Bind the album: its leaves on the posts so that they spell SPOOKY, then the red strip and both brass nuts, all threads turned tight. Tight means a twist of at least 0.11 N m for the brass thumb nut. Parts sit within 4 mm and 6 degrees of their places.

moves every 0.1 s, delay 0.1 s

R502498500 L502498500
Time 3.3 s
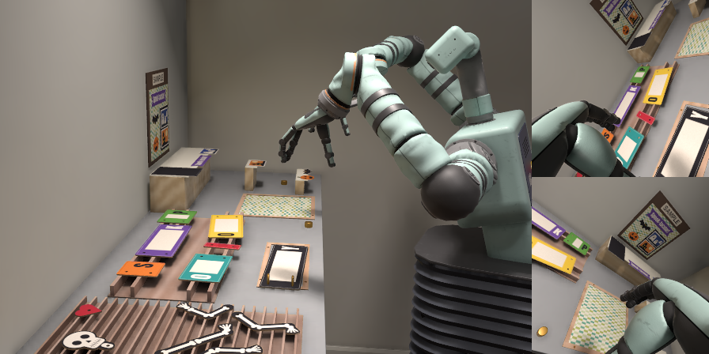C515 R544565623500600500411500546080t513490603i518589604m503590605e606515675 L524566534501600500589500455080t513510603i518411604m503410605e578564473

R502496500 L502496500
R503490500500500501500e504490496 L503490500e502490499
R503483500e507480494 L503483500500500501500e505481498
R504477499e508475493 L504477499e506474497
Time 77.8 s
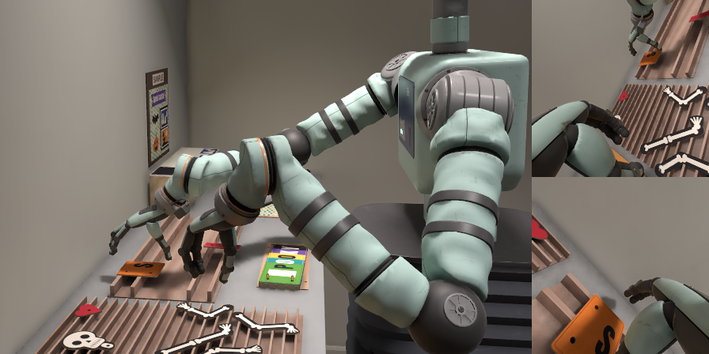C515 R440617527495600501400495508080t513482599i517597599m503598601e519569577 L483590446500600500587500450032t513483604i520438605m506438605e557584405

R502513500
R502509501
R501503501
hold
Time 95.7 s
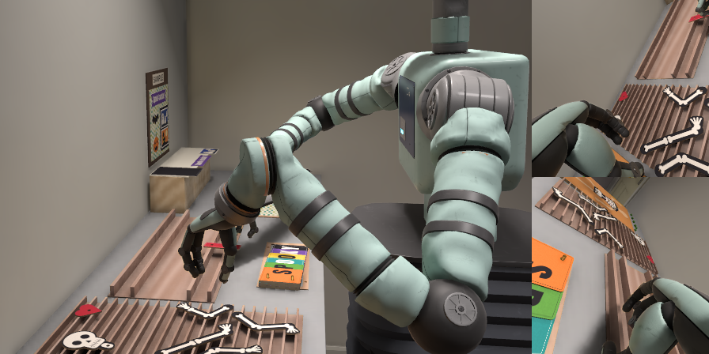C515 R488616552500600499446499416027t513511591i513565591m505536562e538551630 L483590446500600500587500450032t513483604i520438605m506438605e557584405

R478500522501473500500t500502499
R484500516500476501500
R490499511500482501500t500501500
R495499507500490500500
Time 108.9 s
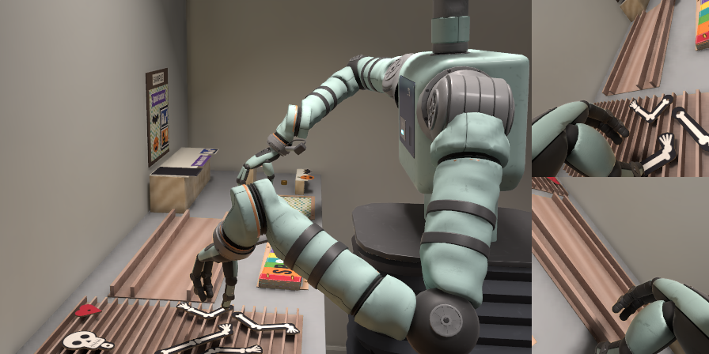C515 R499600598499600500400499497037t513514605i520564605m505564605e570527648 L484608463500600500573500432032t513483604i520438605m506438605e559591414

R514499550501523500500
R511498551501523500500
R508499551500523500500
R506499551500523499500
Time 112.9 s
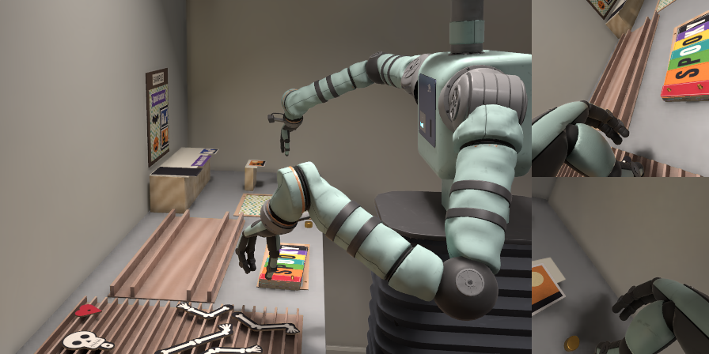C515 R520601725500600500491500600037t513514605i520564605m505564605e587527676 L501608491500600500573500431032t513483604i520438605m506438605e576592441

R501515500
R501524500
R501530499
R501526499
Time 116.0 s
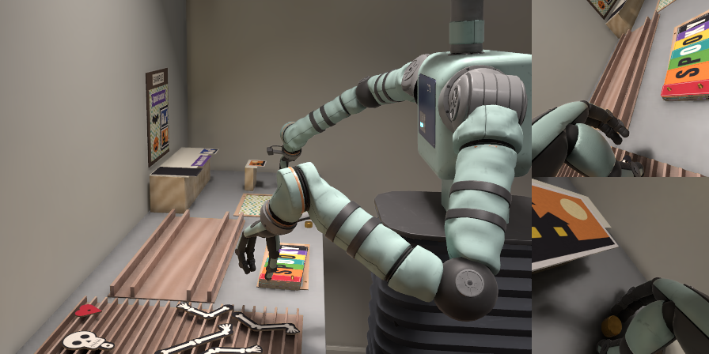C515 R520627725500600500491500600028t513518605i520559605m505560605e580544673 L501608491500600500573500432032t513483604i520438605m506438605e576592441

Rt501507498i500497499m500498499
Rt501511497i500495498m500495498
hold
Rt500506499m500497500
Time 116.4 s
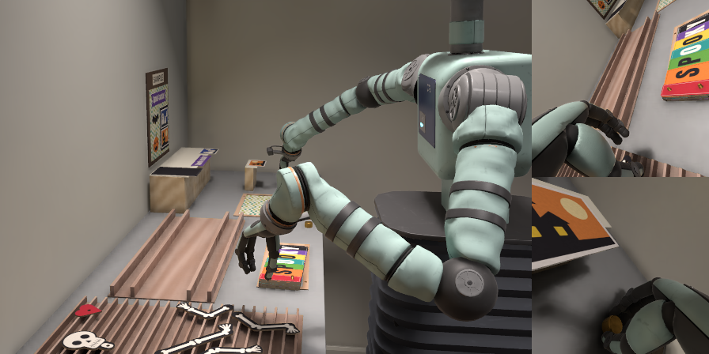C515 R520627725500600500491500600014t513527603i520555605m505553604e580544673 L501608491500600500573500432032t513483604i520438605m506438605e576592441

hold
Rt500503499
Ri499496500
Rt501504499
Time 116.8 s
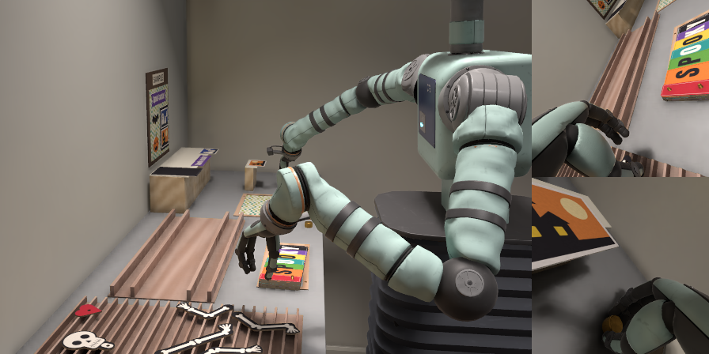C515 R520627725500600500491500600015t513527604i520554605m505554604e580544673 L501608491500600500573500431032t513483604i520438605m506438605e576592441

hold
R501496499
R501489499
R501480499
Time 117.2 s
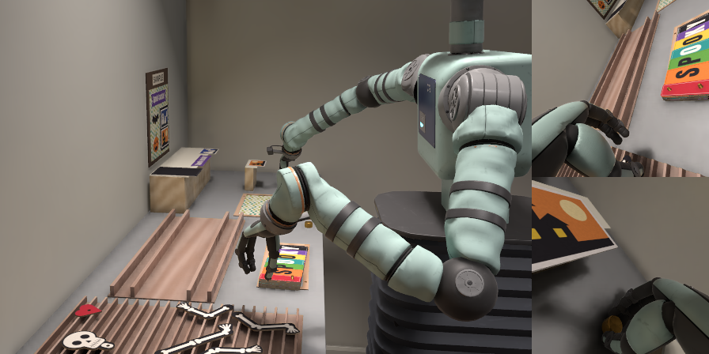C515 R520626725500600500491500600015t513527604i520554605m505553604e580544673 L501608491500600500573500432032t513483604i520438605m506438605e576592441

R500468498500499500500
R500456495500498500500
R500451488500495500500t501506499i499495499m500498499
R499453479500492500500m500497499
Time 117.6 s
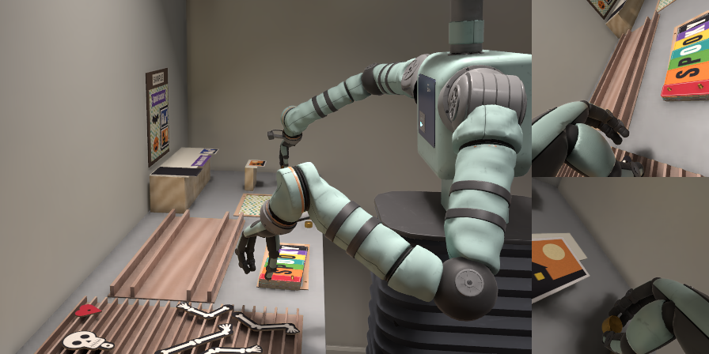C515 R520611724500600500488500599014t513527604i520554605m505553604e585535675 L501608491500600500573500431032t513483604i520438605m506438605e576592441

R498468465500485499500t502508498i499494498
R497484453499479499500m500497499
R496493447499477500500t501509497i499493498m500497499
R496498446499476500500m500497499
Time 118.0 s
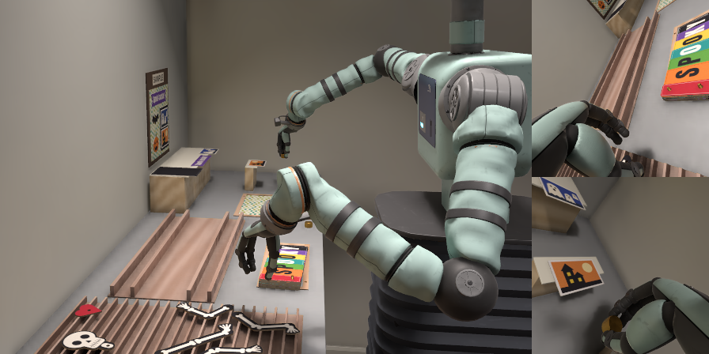C515 R519600708500600501464499593013t513527604i520554605m505552604e592522676 L501608491500600500573500432032t513483604i520438605m506438605e576592441

R496499445499476500500
R496499445499476500500
R496499444499475500500
R496499445499476500500
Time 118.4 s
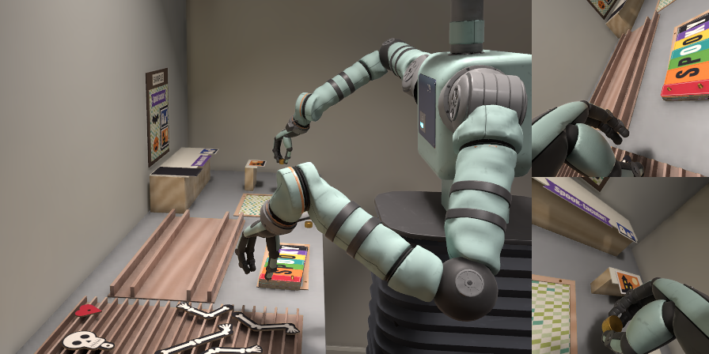C515 R517600684500600501433499574013t513527604i520554605m505552604e596517676 L501608491500600500573500432032t513483604i520438605m506438605e576592441

R496499446499476500500
R496499445499475500500e494503500
R496499445499475500500
R496499445499476500500
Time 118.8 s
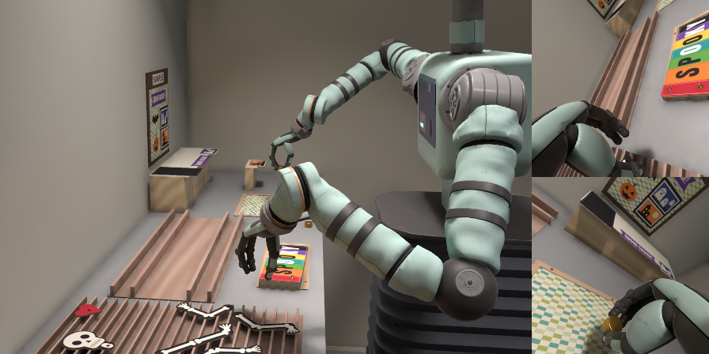C515 R515600657500600501409500541013t513527604i520554605m505552604e594519676 L501608491500600500573500431032t513483604i520438605m506438605e576592441

R496499444499476500500
R496499444499475500500
R496499445499476500500
R496499446499476500500
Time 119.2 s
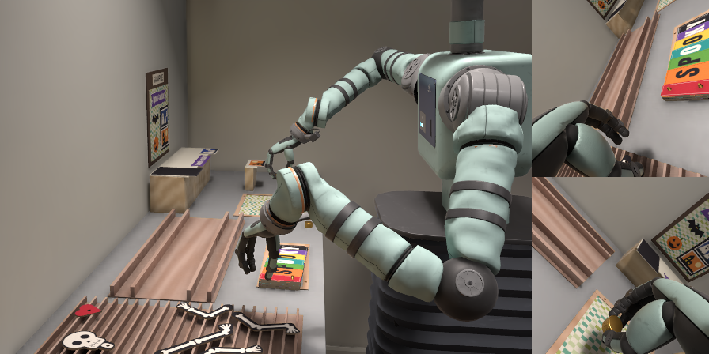C515 R513600636500600500400500509013t513527604i520554605m505552604e590524676 L501608491500600500573500432032t513483604i520438605m506438605e576592441

R496499446500476500500
R497499446500476500500e472518493
R496498446499476500500
R496498446499476500500
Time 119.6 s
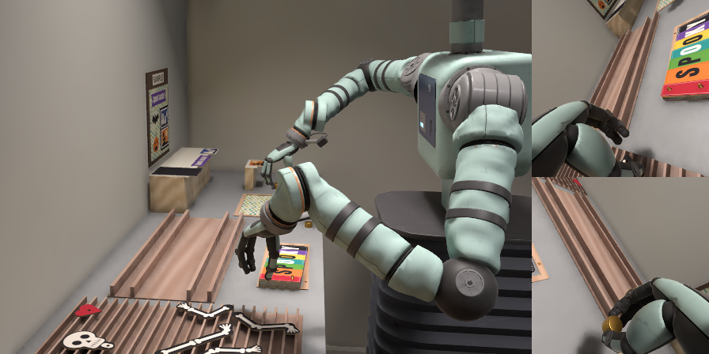C515 R511600609500600501405501468013t513527604i520554605m505552604e576534673 L501608491500600500573500432032t513483604i520438605m506438605e576592441

R497499447499476500500
R496499446499476500500
R496498446500476500500
R497498447500476500500
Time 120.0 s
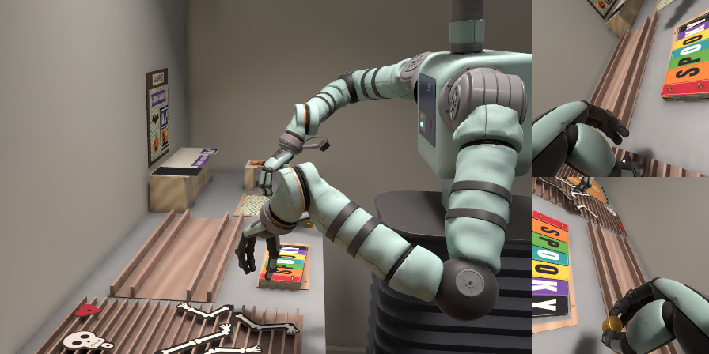C515 R509600585500600501423501436013t513527604i520554605m505552604e560542664 L501608491500600500573500432032t513483604i520438605m506438605e576592441

R497498447499477500500
R496498447499477500500
R496498447499476500500
R497498447499476500500
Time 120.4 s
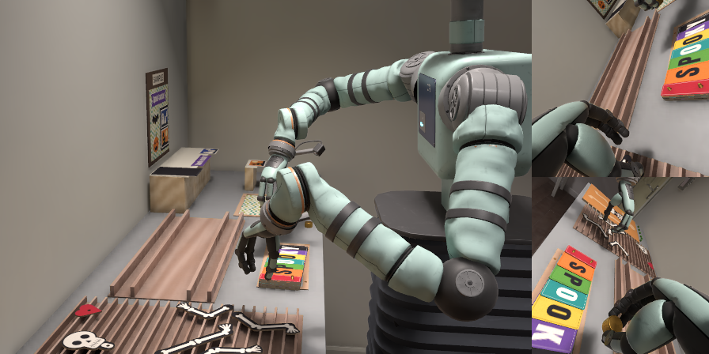C515 R507600564501600501447501415013t513527604i520554605m505552604e547545654 L501608491500600500573500432032t513483604i520438605m506438605e576592441

R497499447500476500500
R496500448500477501500
R496506449499478501500
R497514452499479500500
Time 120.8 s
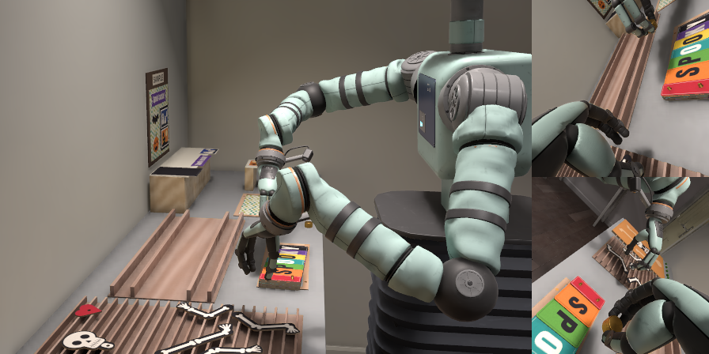C515 R506601540501600501482501402013t513527604i520554605m505552604e534546634 L501608491500600500573500432032t513483604i520438605m506438605e576592441

R498524460499481500500
R499529469499485501500
R499525479499490501500
R500517488500494501500
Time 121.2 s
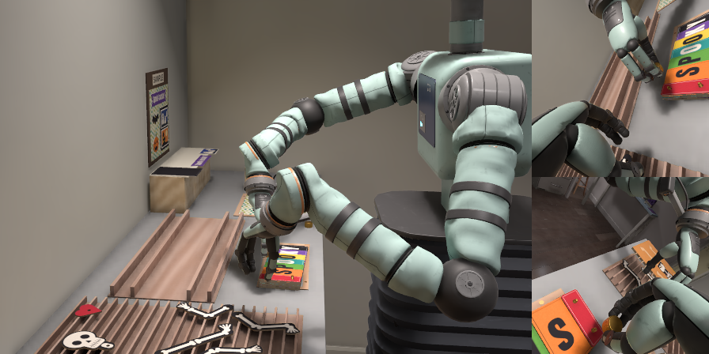C515 R505612523501600500508500400013t513527604i520554605m505552604e529554613 L501608491500600500573500432032t513483604i520438605m506438605e576592441

R501508495
Rt501506498
Rt501505499i499494498m500498499
Rm500498500
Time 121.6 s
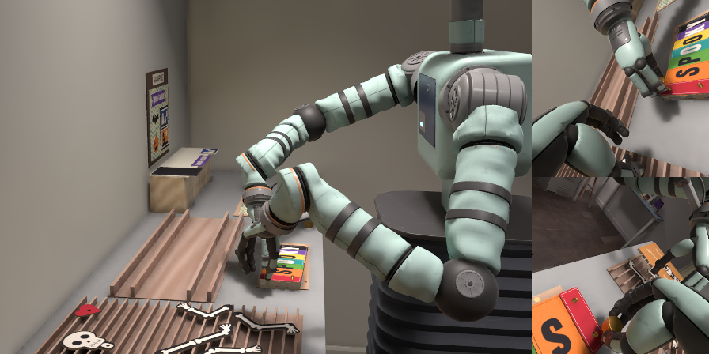C515 R504616521500600501512501401013t513527604i520553605m505552604e530558608 L501608491500600500573500431032t513483604i520438605m506438605e576592441

Ri499495499m500499500
Ri499496499
hold
R501499502
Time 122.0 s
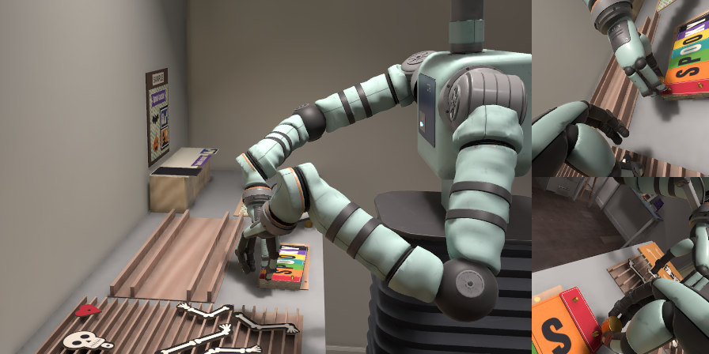C515 R504616521500600501512501401014t513526604i520553605m505552604e530558608 L501608491500600500573500432032t513483604i520438605m506438605e576592441

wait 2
R501498501
hold
R501500502
R502502503499499500500
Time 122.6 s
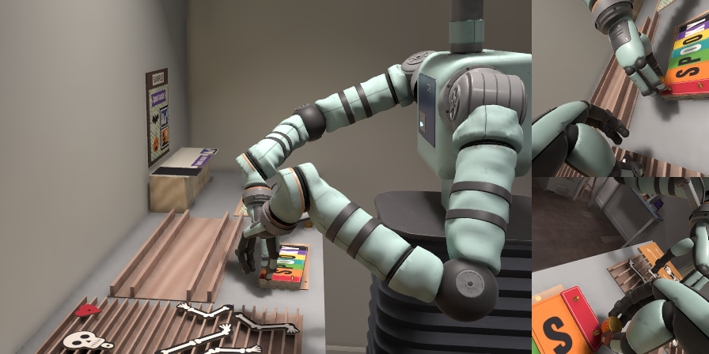C515 R504616521500600501512501401014t513526604i520553605m505552604e530558608 L501608491500600500573500431032t513483604i520438605m506438605e576592441

R503504503
R503504503
R502504502
R502503501
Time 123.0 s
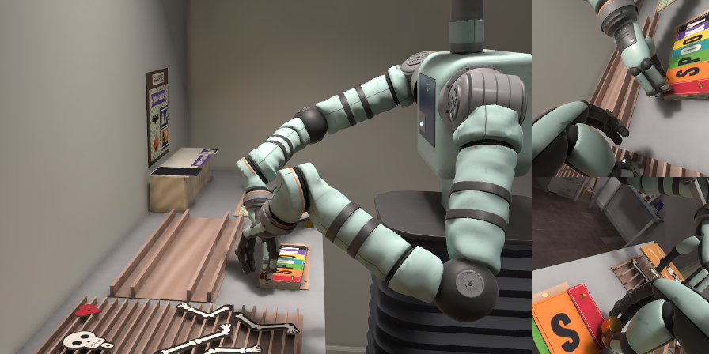C515 R505619522500600500512500401014t513526604i520553605m505552604e531560609 L501608491500600500573500431032t513483604i520438605m506438605e576592441

R501502500
R501502500
R501503501
R501503502
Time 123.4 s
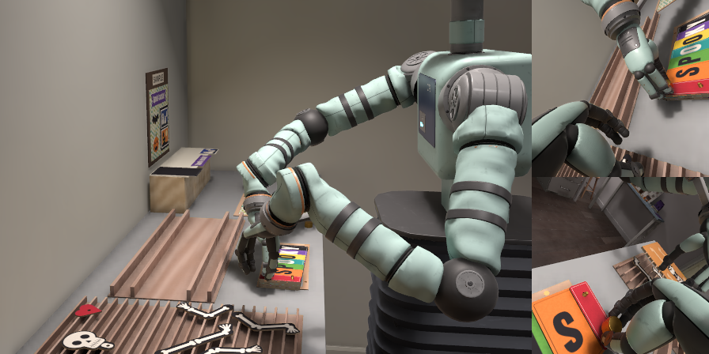C515 R505620522500600500512500401014t513526604i520553605m505552604e532561608 L501608491500600500573500432032t513483604i520438605m506438605e576592441

R501501501500504500500
R501499501500510500500
R501499501500516501500t501507498m500498499
R501499501500521501500t501508498i499495498m500497499
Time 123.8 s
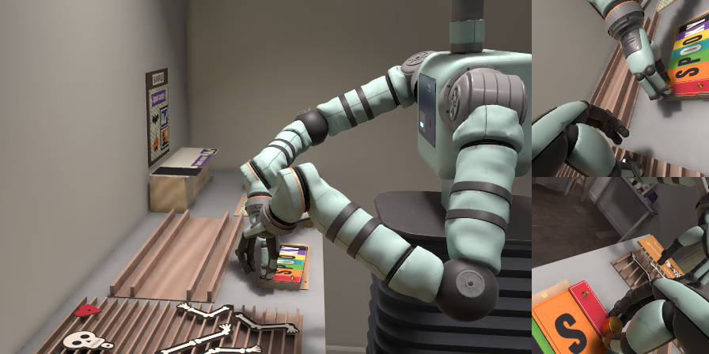C515 R505621522500600500498500400014t513526604i520553605m505552604e532561610 L501608491500600500573500431032t513483604i520438605m506438605e576592441

R501499501500524500500t501509497i499494498
R501499501500524500500
R501499501500523500500
R501498501500522500500t502509498
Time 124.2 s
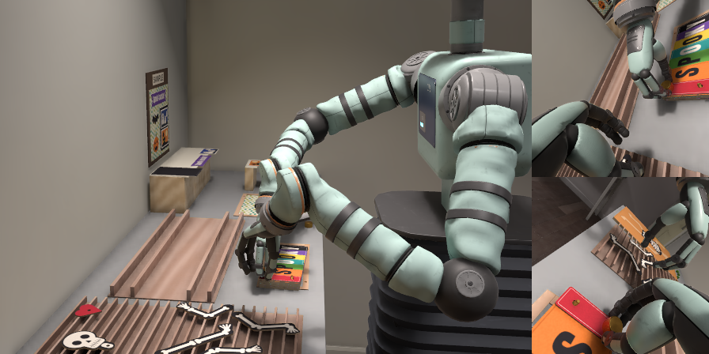C515 R505621522500600500463500407013t513527604i520553605m505552604e533562613 L501608491500600500573500431032t513483604i520438605m506438605e576592441

R501498501499522500500t501505499i499496499m500499500
R501499501499522500500t501506499
R502499501500522500500
R502499501500523500500m500498499
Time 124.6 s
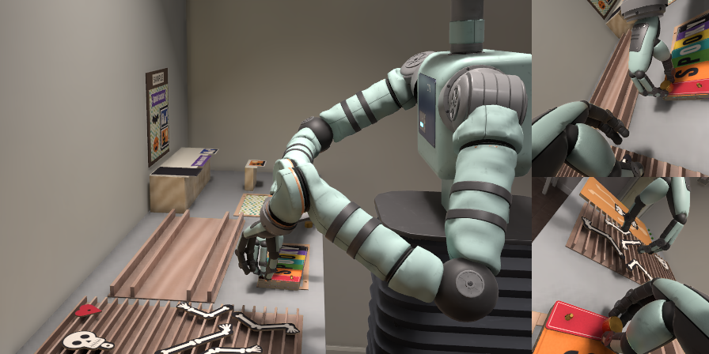C515 R505621522500600499434500425014t513526604i520553605m505553605e536568612 L501608491500600500573500431032t513483604i520438605m506438605e576592441

R502499501500525500500t502507498i499495499m500497499
R502499501500526500500t502508498i499494499
R502499501500528500500t502509498
R502499500500530500500i499494498e510516478
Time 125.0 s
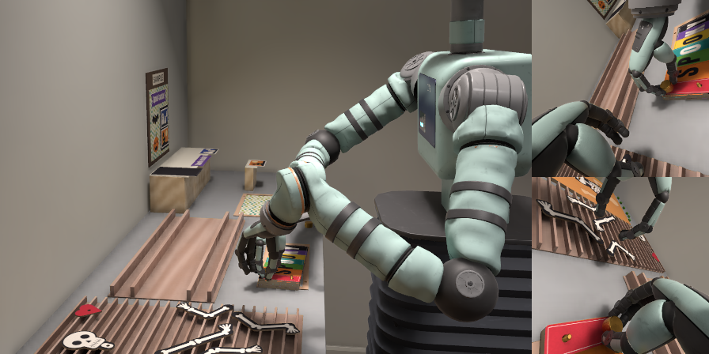C515 R505621523500600499413500451013t513527604i520553605m505552605e540574609 L501608491500600500573500432032t513483604i520438605m506438605e576592441

R502499500501527500500
R502500500501520500500t501507498
R502500500500513500500m500498499
R502499501t502506498i499495499
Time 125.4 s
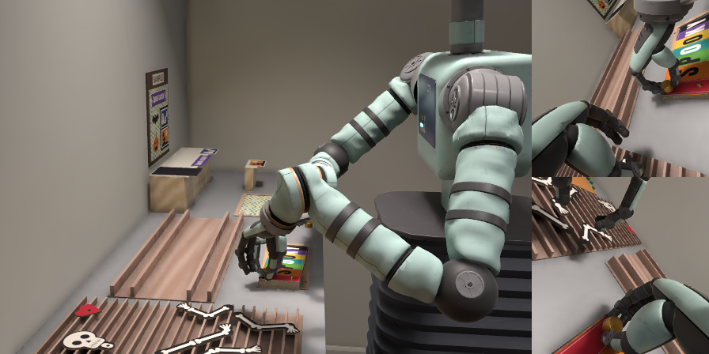C515 R505621522500600500401500485013t513527604i520553605m505552605e544580600 L501608491500600500573500431032t513483604i520438605m506438605e576592441

hold
hold
Rt501504499i499497499m500499500
Rt500501500i500499500
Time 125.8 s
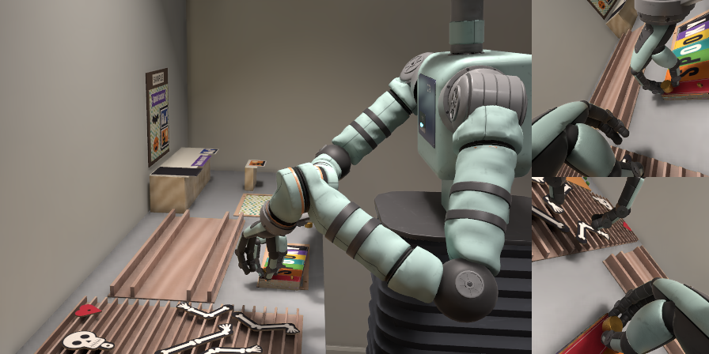C515 R505621522500600499401500488015t513526604i520554606m505553605e545581599 L501608491500600500573500432032t513483604i520438605m506438605e576592441

Rt500499500i500501500m500501500
Rt500499500i500501500m500501500
Rt500498500i500502500m500502500
Rt500497500i500502500m500503500
Rt500494500i500506500m500506500
Rt500494500i500505500m500506500
Rm500504500
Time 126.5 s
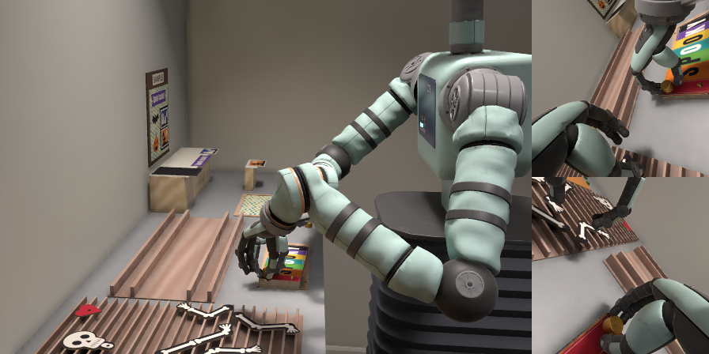C515 R505621522500600500401500488025t513521604i520559606m505558605e545581599 L501608491500600500573500432032t513483604i520438605m506438605e576592441

hold
hold
Rm501500500
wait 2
R501491501t500496500i500503499m500503500
R501484503
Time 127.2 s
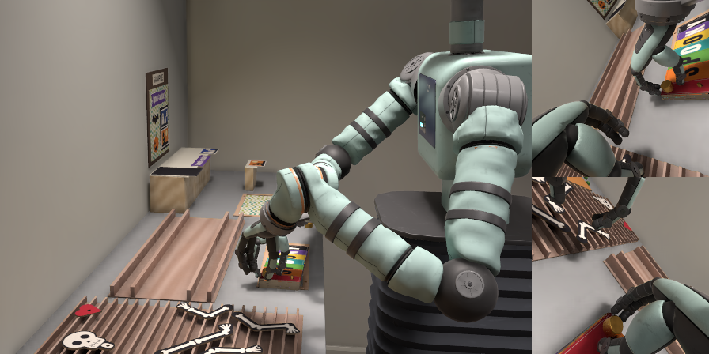C515 R505620523500600499401500488031t513518604i520562605m506561605e545581599 L501608491500600500573500432032t513483604i520438605m506438605e576592441

R503483514500498500500i500502500
R506485528500495500500e499498529
R508491540500493500500e501496543
R508496548500493500500e506495551
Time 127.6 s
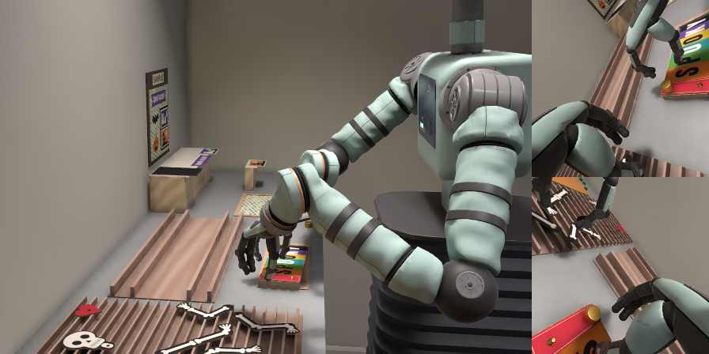C515 R507614533500600499402499481036t513515604i520564605m506564605e545580611 L501608491500600500573500431032t513483604i520438605m506438605e576592441

R509498551500492499500e510492555
R509499551501491499500e513488555
R509499551501492500500e517484554
R509499551500492500500
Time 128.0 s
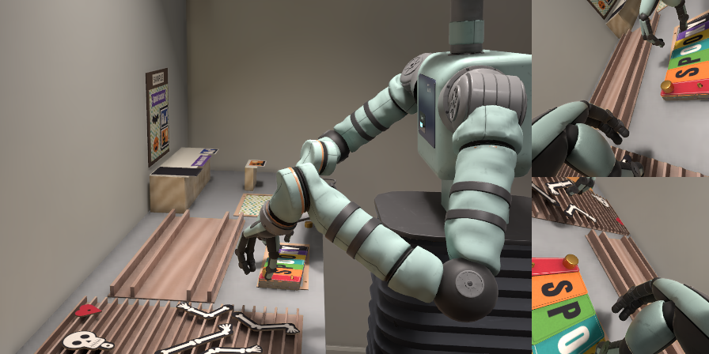C515 R510614553500600500404500470036t513515604i520564605m506564605e549577630 L501608491500600500573500431032t513483604i520438605m506438605e576592441

R509499551500492499500
R509499551501492499500
R508498550501492500500
R510499550500491500500
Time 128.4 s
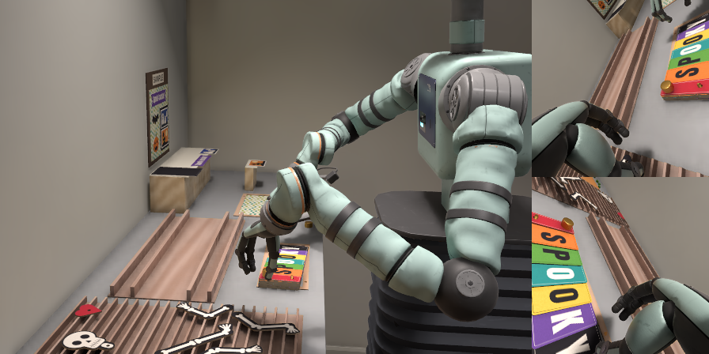C515 R514614576500600500409500459036t513515604i520564605m506564605e560568653 L501608491500600500573500431032t513483604i520438605m506438605e576592441

R515499548500491500500
R521498545500492500500
R528499541500492499500
R532501537500492499500
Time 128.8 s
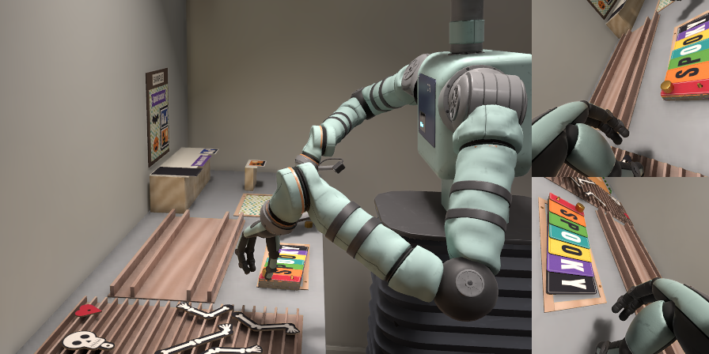C515 R521614597500600500415500447036t513515604i520564605m506564605e575552669 L501608491500600500573500431032t513483604i520438605m506438605e576592441

R529503537500492500500
R522504536500493500500
R514504528500495499500
R507503519500496500500
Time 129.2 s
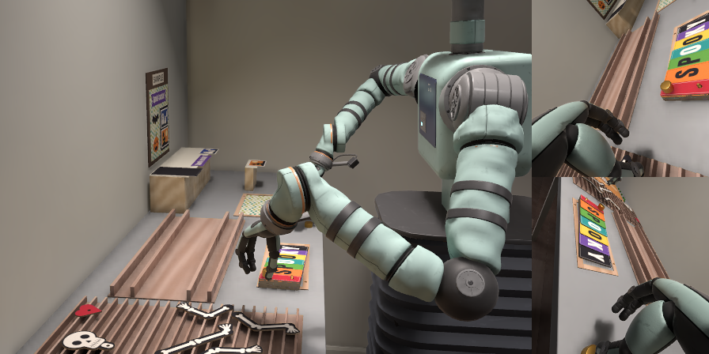C515 R532616613500600500422500438036t513515604i520564605m506564605e590536676 L501608491500600500573500431032t513483604i520438605m506438605e576592441

R503501509
hold
hold
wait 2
R501499498
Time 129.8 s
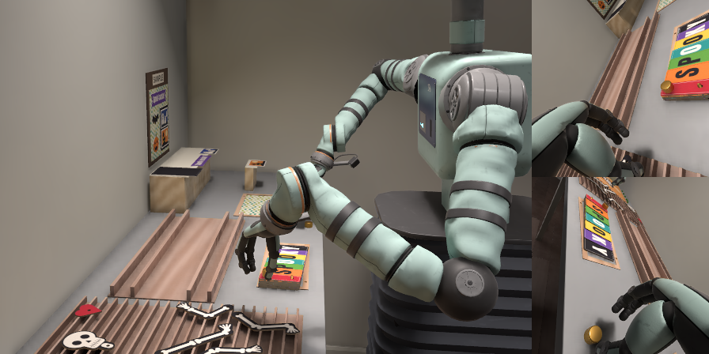C515 R533616616500600500423500436036t513515604i520564605m506564605e592532677 L501608491500600500573500431032t513483604i520438605m506438605e576592441

hold
hold
hold
R501505499
R501511499500500499500
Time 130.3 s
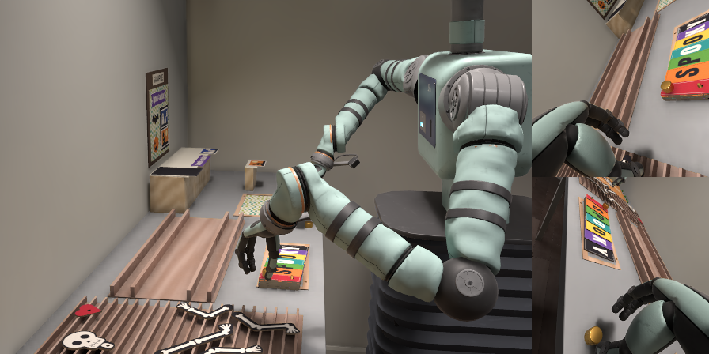C515 R533617616500600500423500436036t513515604i520564605m506564605e592532677 L501608491500600500573500432032t513483604i520438605m506438605e576592441

R502515499
R502516500
R501514500
R501511499
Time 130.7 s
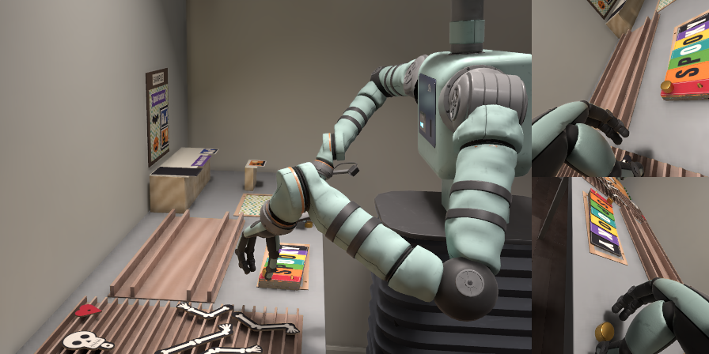C515 R533623616501600500423500436036t513515604i520564605m506564605e591538676 L501608491500600500573500432032t513483604i520438605m506438605e576592441

R501506499
hold
hold
Ri500501500
hold
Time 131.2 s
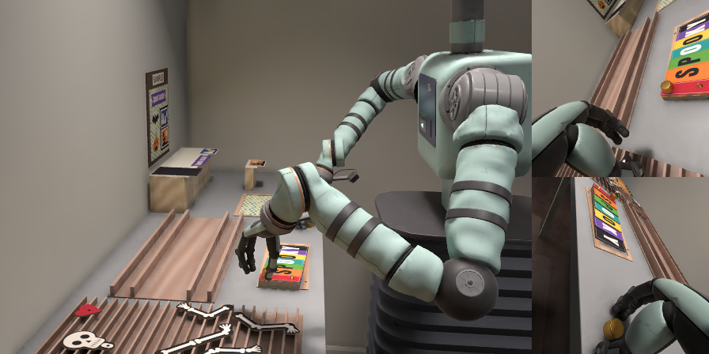C515 R533627616501600500423500436036t513515604i520563605m506564605e591541676 L501608491500600500573500431032t513483604i520438605m506438605e576592441

R500498501
hold
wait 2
Rt500506500i500494500m500495500
Rt500511500i500489500m500489500
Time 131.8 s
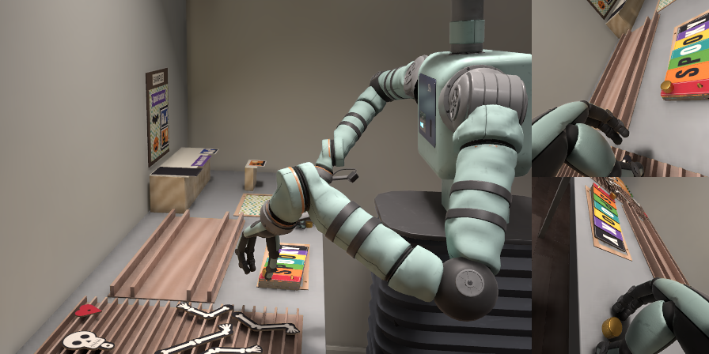C515 R533627616501600500423500436034t513516604i520563605m506563605e591540676 L501608491500600500573500432032t513483604i520438605m506438605e576592441

Rt500503500i500499500m500499500
Rt500507499i499497499m500498499
Rt500502500i500495500m500496500
Rt500503500i500495500m500496500
Rt500502500i500496500m500496500
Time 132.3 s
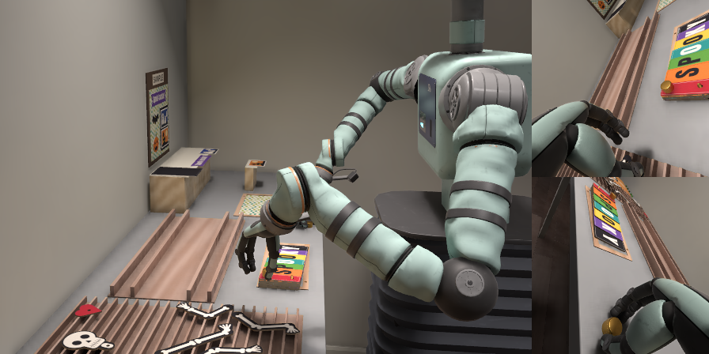C515 R533627616501600500423500436019t513524604i520555605m506555605e591540676 L501608491500600500573500432032t513483604i520438605m506438605e576592441

Rt500501500i500499500m500499500
Rt500505499i500497499m500498499
Rt501509498i499496499m500497499
Rt501510497m500496498
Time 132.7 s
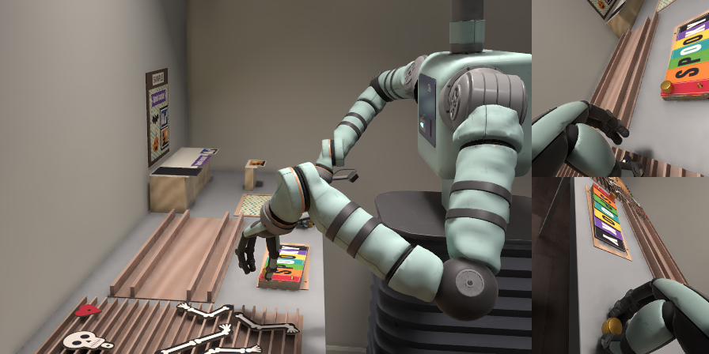C515 R533627616501600500423500436016t513524604i520553605m506554605e591540676 L501608491500600500573500431032t513483604i520438605m506438605e576592441

Ri499495499m499495499
hold
Rt500508498
hold
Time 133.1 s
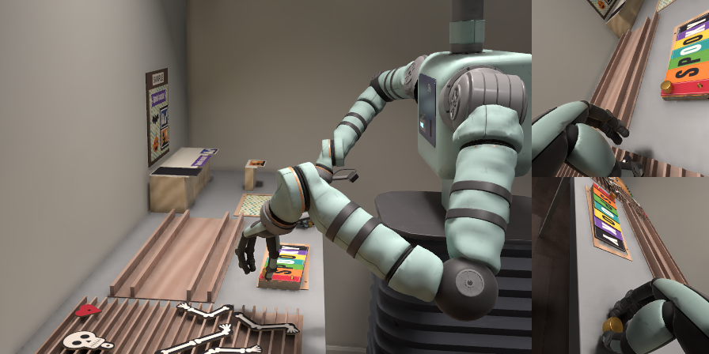C515 R533627616501600500423500436014t513527604i520552605m505553605e591540676 L501608491500600500573500432032t513483604i520438605m506438605e576592441

R501495500
R501488499
R500482492500498500500
R498478481501494500500
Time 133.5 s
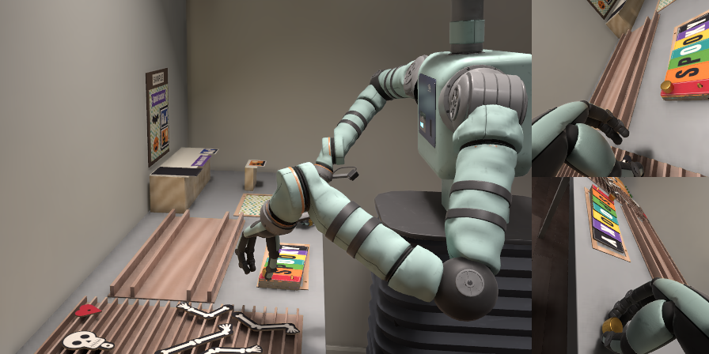C515 R533624616501600500423500436014t513526604i520552605m505553605e591539676 L501608491500600500573500432032t513483604i520438605m506438605e576592441

R495480468500491501500e479500496
R493486457500488500500e470511493
R492490452500486500500
R492492450500485500500
